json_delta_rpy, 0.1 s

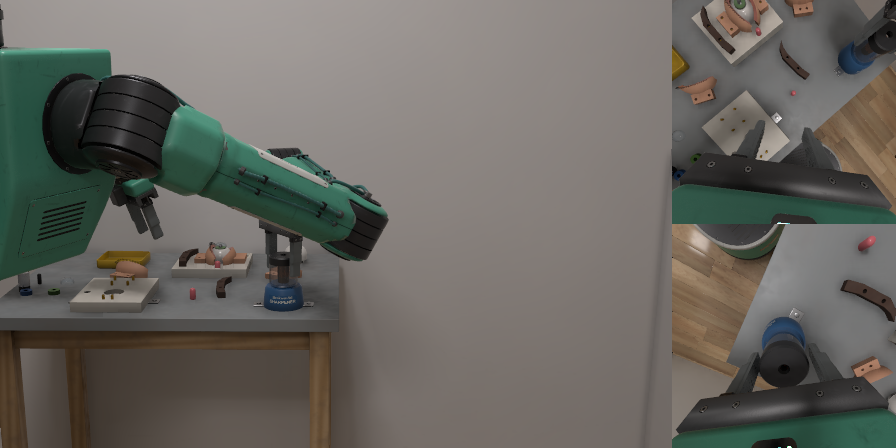R 643 -155 884, -1 1 -100, 43 90 1, 70. L 524 90 960, 31 -14 -94, -42 -91 0, 55. Base. Camera -809 -978 1355, 88 43 -22, 44 -90 0

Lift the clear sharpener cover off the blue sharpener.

{"right": {"grip": 0.28}}
